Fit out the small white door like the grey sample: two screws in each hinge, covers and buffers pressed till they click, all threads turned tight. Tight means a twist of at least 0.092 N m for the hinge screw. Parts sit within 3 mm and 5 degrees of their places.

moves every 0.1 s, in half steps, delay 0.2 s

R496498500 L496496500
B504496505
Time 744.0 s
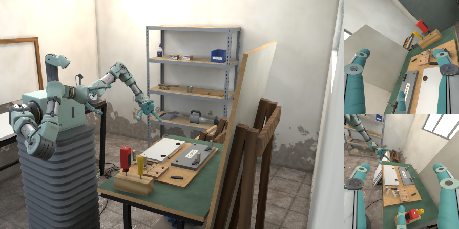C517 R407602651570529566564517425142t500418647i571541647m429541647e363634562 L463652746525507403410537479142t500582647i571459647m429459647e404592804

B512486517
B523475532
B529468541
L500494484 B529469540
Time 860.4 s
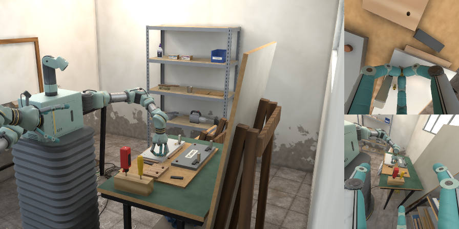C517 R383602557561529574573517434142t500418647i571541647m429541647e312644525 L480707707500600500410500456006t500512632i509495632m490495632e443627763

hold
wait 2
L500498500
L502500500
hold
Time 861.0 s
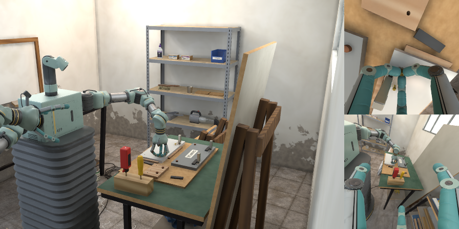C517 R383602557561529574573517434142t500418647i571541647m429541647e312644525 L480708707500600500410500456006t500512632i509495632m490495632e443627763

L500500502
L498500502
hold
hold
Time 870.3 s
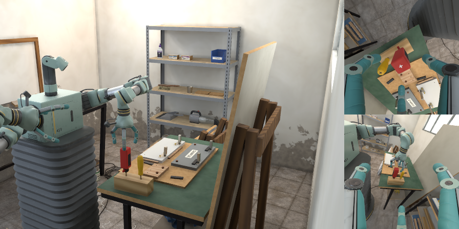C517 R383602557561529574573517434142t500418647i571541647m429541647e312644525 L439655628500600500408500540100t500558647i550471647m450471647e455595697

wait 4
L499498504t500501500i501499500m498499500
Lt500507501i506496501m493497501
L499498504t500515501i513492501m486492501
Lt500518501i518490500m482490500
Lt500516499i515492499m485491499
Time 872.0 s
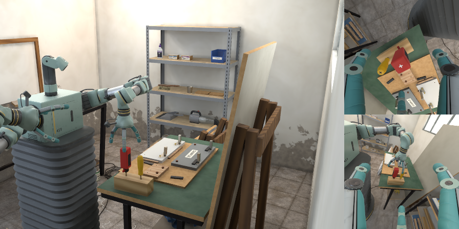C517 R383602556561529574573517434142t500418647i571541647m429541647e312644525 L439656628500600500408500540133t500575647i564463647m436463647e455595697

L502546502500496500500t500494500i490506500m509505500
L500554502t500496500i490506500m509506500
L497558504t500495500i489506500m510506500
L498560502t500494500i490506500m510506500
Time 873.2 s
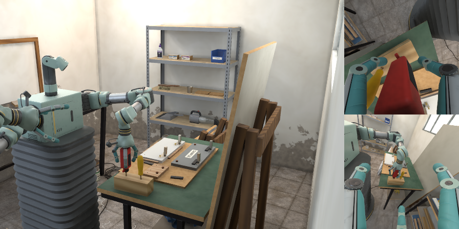C517 R383602556561529574573517434142t500418647i571541647m429541647e312644525 L440681628500600500407500538071t500546647i537479647m463479647e459611695

Lt500494499i493504499m507504499
Lt500498500i503498501m497498501
Lt500495500i496502500m504502500
Lt500496500m504502500
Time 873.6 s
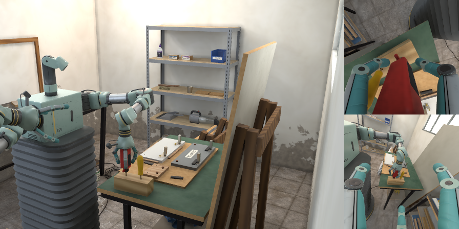C517 R383602556561529574573517434142t500418647i571541647m429541647e312644525 L440682628500600500407500538059t500540646i532482646m468482646e459612696

Li496502500
Lt500496500i496502500m504502500
Lt500496500i496502500m504502500
Lt500496500i496502500m504502500
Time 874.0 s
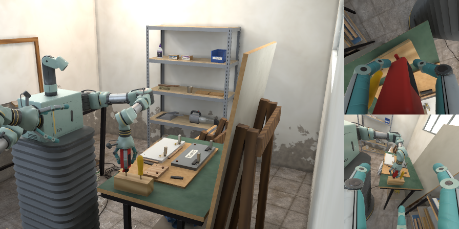C517 R383602556561529574573517434142t500418647i571541647m429541647e312644525 L440682628500600500407500538052t500536646i529483646m472484646e459612696

Lt500496500i501500500m500499500
Lt500496500m500499500
Lt500496500i501499500
Lt500496500
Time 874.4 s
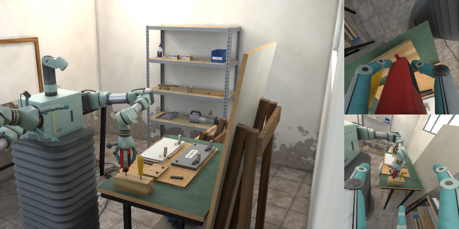C517 R383602556561529574573517434142t500418647i571541647m429541647e312644525 L440682628500600500407500538048t500531646i529484647m472484647e459612696

Lt500496500
Lt500496500
Lt500497499i494503498m506504498
Lt500487495i481511493m519511492
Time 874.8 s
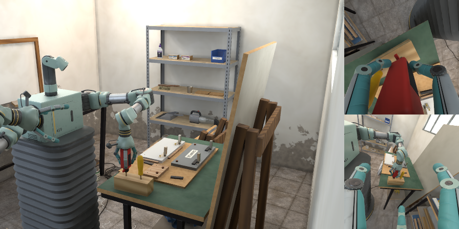C517 R383602556561529574573517434142t500418647i571541647m429541647e312644525 L440682628500600500407500538044t500526646i528484646m473484646e459612696

Lt500478489i470517485m530518484
Lt500475487i468518482m532518481
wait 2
L498482502t500477489
L498468502
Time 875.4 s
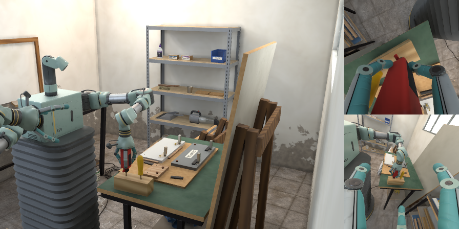C517 R383602556561529574573517434142t500418647i571541647m429541647e312644525 L440682628500600500407500538039t500524645i527485646m475486646e459612696

L498448502
L499436504
L499420504
L499412504
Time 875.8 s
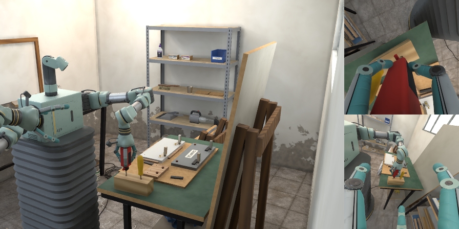C517 R383602556561529574573517434142t500418647i571541647m429541647e312644525 L440677628500600500407500538039t500524645i527485646m475486646e458608696

L502430511500498500500
L508456524500496500500
L520476546500490500500
L533478567500486500500
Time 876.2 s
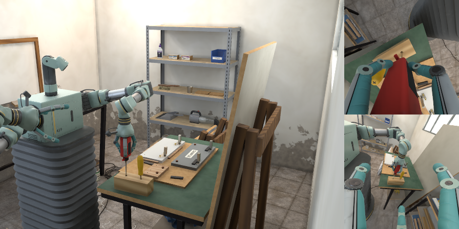C517 R383602556561529574573517434142t500418647i571541647m429541647e312644525 L440664629500600500407500537039t500524645i527485646m475486646e457600698

L544476591500480500500
L551472609500476500500
L556470618500474500500e493500619
L557470620500472500500
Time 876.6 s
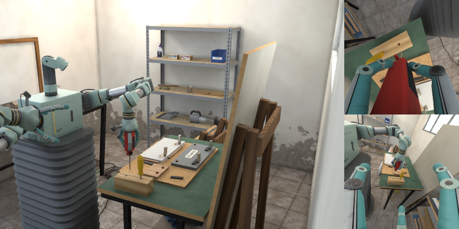C517 R383602556561529574573517434142t500418647i571541647m429541647e312644525 L446661640500600500404500529039t500524645i527485646m475486646e457598713

L557476620500472500500
L557484620500472500500
L557498620502474500500
L559508621502474500500
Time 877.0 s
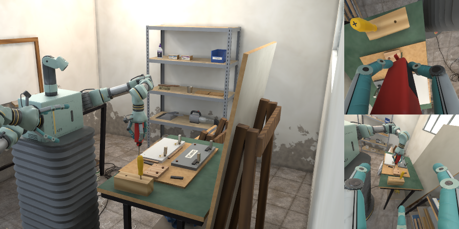C517 R383602557561529574573517434142t500418647i571541647m429541647e312644525 L456657661500600499401500512039t500524645i527485646m475486646e454599735

L560518619502474500500
L558524618500472500500
L556530618500472498500
L554532616500474498500
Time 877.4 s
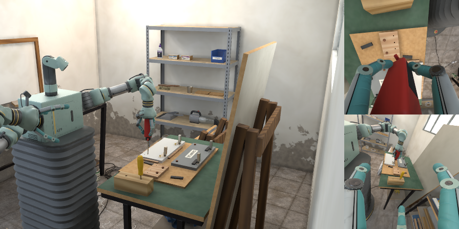C517 R383602557561529574573517434142t500418647i571541647m429541647e312644525 L467659682499600500400499496039t500524645i527485646m475486646e448603752

L549528602500476498500
L542524585500480500500
L528516558500486500500
L518512538502492500500
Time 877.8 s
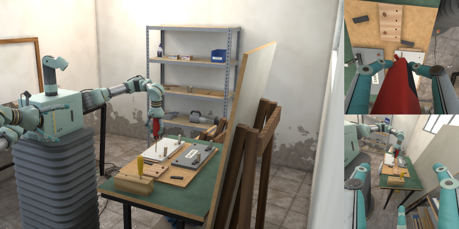C517 R383602557561529574573517434142t500418647i571541647m429541647e312644525 L477665701500600499402500481039t500524645i527485646m475486646e441608764

L507504518
hold
L498496502500500498500
hold
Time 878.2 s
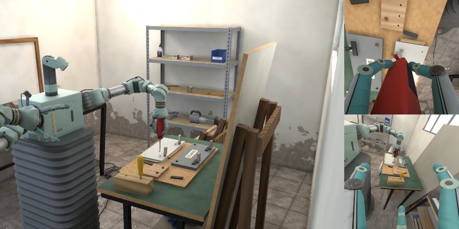C517 R383602557561529574573517434142t500418647i571541647m429541647e312644525 L480668708499600500403499476039t500524645i527485646m475486646e440610766

hold
L496494499
hold
hold
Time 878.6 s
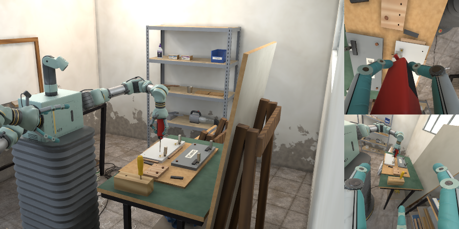C517 R383602557561529574573517434142t500418647i571541647m429541647e312644525 L480668708500600500403500476039t500524645i527485646m475486646e440610766

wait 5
L498494500
hold
hold
L496496499
hold
hold
hold
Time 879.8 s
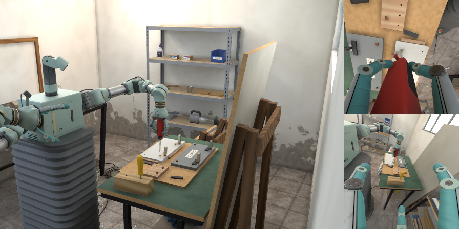C517 R383602557561529574573517434142t500418647i571541647m429541647e312644525 L480667707500600500403500476039t500524645i527485646m475486646e440610766

hold
Li468517482m532516482
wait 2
L500502502
L500510502
L500518502
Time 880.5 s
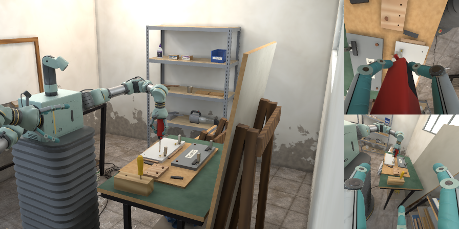C517 R383602557561529574573517434142t500418647i571541647m429541647e312644525 L480668707500600500403500476039t500524645i527485646m475485646e440610766

L500522502
L500520502
L498516502
L498512502
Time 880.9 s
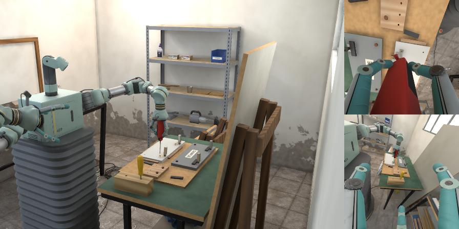C517 R383602557561529574573517434142t500418647i571541647m429541647e312644525 L480671707500600500403500476039t500524645i527485646m475485646e441612766

L498510502
L498510502
L498512502
hold
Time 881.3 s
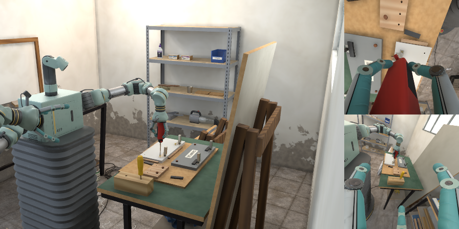C517 R383602557561529574573517434142t500418647i571541647m429541647e312644525 L480673707500600500403500476039t500524645i527485646m475485646e441612766

L499512504
L499512506t500479490
hold
L497512506
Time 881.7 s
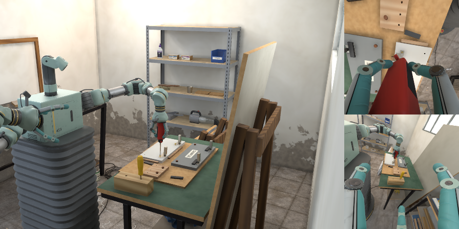C517 R383602556561529574573517434142t500418647i571541647m429541647e312644525 L480673707501600500403501476039t500523645i527485646m475485646e441612766

hold
L497512504
hold
hold
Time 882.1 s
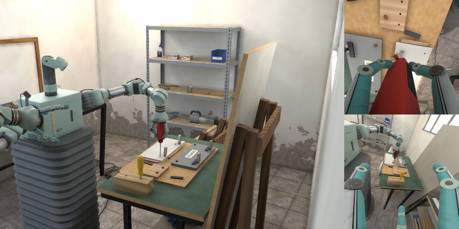C517 R383602556561529574573517434142t500418647i571541647m429541647e312644525 L480674707500600500403500476039t500524645i527485646m475485646e441612766

L497512506
hold
hold
hold
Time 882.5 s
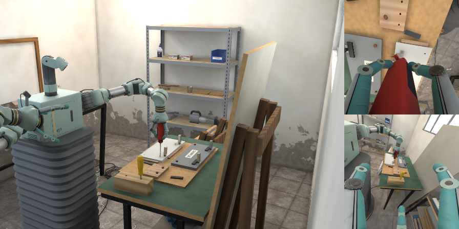C517 R383602556561529574573517434142t500418647i571541647m429541647e312644525 L480674707500600500403500476039t500524645i527485646m475485646e441613766

L499512504
hold
hold
hold
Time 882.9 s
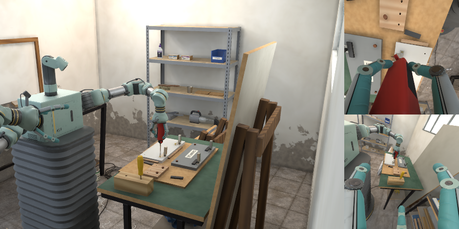C517 R383602556561529574573517434142t500418647i571541647m429541647e312644525 L480674707501600500403500476039t500524645i527485646m475485646e441613766

L497510504
L497510504
L497510504
L497510506
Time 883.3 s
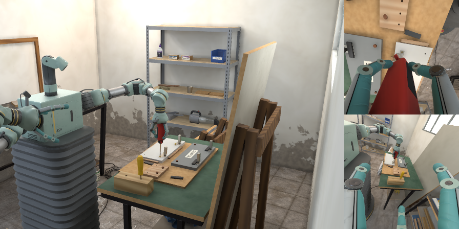C517 R383602556561529574573517434142t500418647i571541647m429541647e312644525 L480675707500600500403500476039t500524645i527485646m475485646e441613766

L497510506i467516481
L497510506
L497510504
L497510504
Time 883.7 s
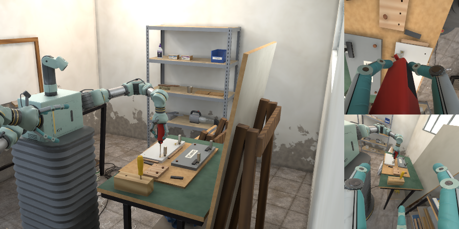C517 R383602556561529574573517434142t500418647i571541647m429541647e312644525 L480675707500600500403500476039t500524645i527485646m475485646e441613766

L497510504
hold
Li470519482m534515481
Lm535513481
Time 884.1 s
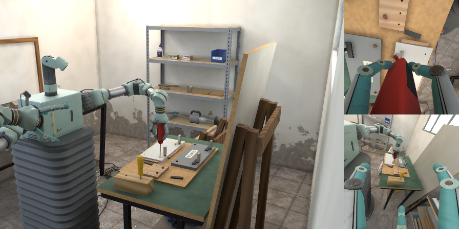C517 R383602556561529574573517434142t500418647i571541647m429541647e312644525 L480675707500600500403500475039t500524645i525483645m474487646e441613766

Li474522483m537510481
L499510506
Li478526483m540506481
hold
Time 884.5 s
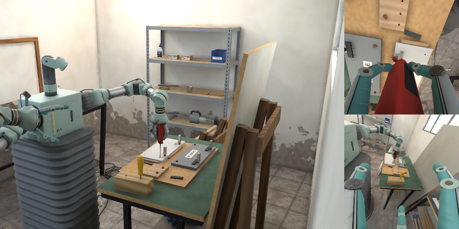C517 R383602556561529574573517434142t500418647i571541647m429541647e312644525 L480675707500600500403500474039t500523645i520480645m469491645e441613766

Li479527483m541505480
Li479528483m542504480
L499510506500504500500
L499504506500498500500t499480490i479527483m542503480
L499498506500490500500
L497496506500478500500
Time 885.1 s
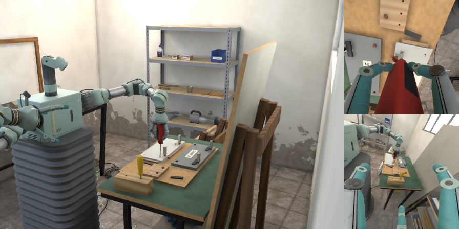C517 R383602556561529574573517434142t500418647i571541647m429541647e312644525 L480675707500600500404500473039t500523645i521483645m470491646e441613766

L497496506500468500500t499479490i478526483m542503479
L497496504500462500500
L497496504500460500500
L498496502500460500500t499479490i473521483m538508480
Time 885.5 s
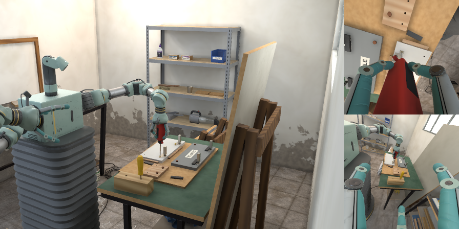C517 R383602557561529574573517434142t500418647i571541647m429541647e312644525 L480675707500600500408500461038t500523645i524486645m473487646e441613766

L498496500500466500500t499479490i471518483m535510481
L500496500500478500500t499479490i468515482m532512482
hold
Lt499480490i466513482m529516482
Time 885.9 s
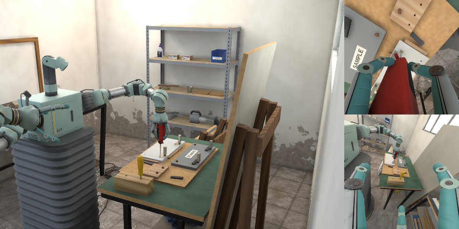C517 R383602557561529574573517434142t500418647i571541647m429541647e312644525 L480675708499600500422499437038t500523645i531492645m480481645e441614766

L498496500t499480490i465512482m529517482
hold
Li464511482m529517482
hold
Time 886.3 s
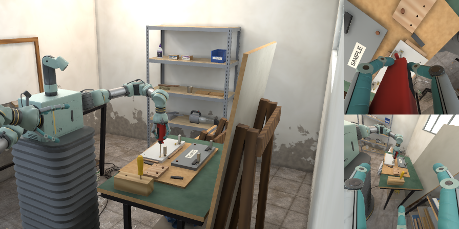C517 R383602557561529574573517434142t500418647i571541647m429541647e312644525 L480675708499600500424499435038t500523645i530491645m479482645e441614766

Li464511482m529518482
hold
Lt500481491i463510482m529519482
L498496502500500498500
